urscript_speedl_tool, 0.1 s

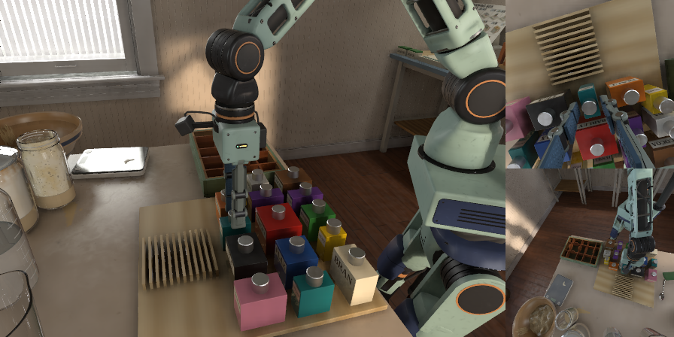R -26 385 529, 0 100 -1, -27 1 96, 41. Base. Camera 480, 1 49 87, 100 -2 0

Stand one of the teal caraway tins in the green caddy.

speedl(in_tool([-0.002, -0.001, -0.004, 0.00, 0.00, 0.00]), a=5)
rq_move(253)
set_base([0.000, 0.000, 0.00])
